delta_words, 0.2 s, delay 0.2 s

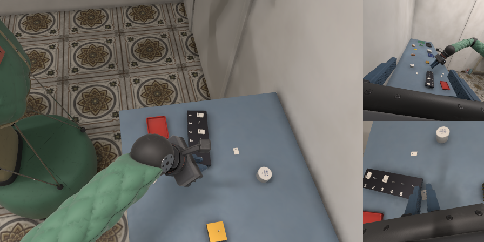R 80 714 308, 55 80 26, 42 1 -91, 13. L 153 466 766, 11 7 -99, -99 3 -11, 110. Camera 778, 4 85 52, 100 -5 0

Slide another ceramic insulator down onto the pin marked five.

R right 9 down 7 away 61 cw 3 close 13 L right 1 down 1 away 1 tipaway 0
